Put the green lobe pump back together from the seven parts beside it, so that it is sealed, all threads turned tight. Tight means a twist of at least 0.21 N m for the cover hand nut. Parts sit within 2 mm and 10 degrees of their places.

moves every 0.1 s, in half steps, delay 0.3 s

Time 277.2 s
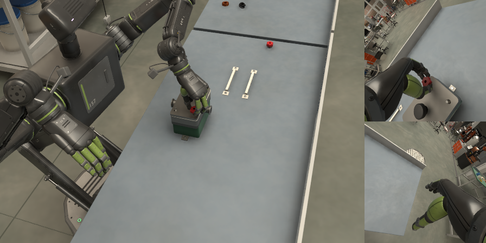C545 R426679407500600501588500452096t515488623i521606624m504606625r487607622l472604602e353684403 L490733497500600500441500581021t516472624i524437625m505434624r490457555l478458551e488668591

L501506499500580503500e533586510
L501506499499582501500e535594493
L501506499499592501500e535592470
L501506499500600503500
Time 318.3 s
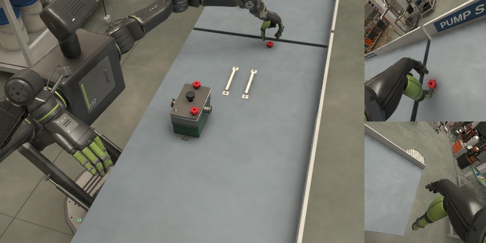C545 R427679407500600501588500452096t515488623i521606624m504606625r487607622l472604602e353684403 L578754629500600500403500476045t515483625i523424625m506423625r490460566l479461560e479701628

L497528503
L497526503
L497522500
L499512499
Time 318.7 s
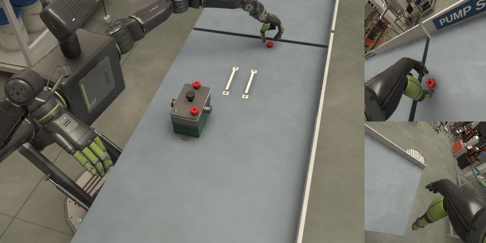C545 R427679407500600501588500452096t515488623i521606624m504606625r487607622l472604602e353684403 L578759630500600500403500476045t515483625i523424625m506423625r490460566l479461560e479703628

hold
hold
L499496499501498501500
hold
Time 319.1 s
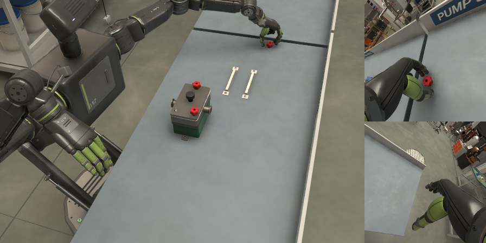C545 R427679407500600501588500452096t515488623i521606624m504606625r487607622l472604602e353684403 L578764630500600500403500476045t515483625i523424625m506423625r490460566l479461560e479704628

L499496499500500500500
hold
Lt500495500i500505500m500504500
hold
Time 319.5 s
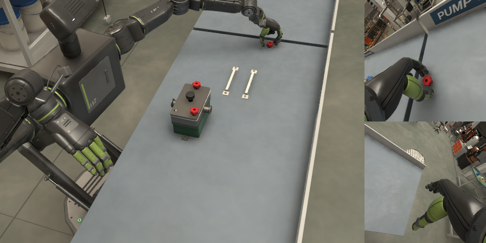C545 R427679407500600501588500452096t515488623i521606624m504606625r487607622l472604602e353684403 L578764630500600501403500475045t515483625i523424625m506423625r490460566l479461560e479703627

Lt500495500i500505500m500504500
Lt500495500i500505500m500504500
Lt500495500i500505500m500504500
Lt500495500i500505500m500504500
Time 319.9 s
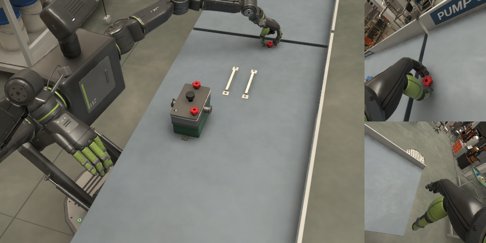C545 R427679407500600501588500452096t515488623i521606624m504606625r487607622l472604602e353684403 L578764630500600500403500475036t515479625i523429625m506427625r490460566l479461560e479703627

Lt500495500i500505500m500504500
Lt500500499i500501500m500504501
Lm500504500
Lt500497499i500503499m501500500
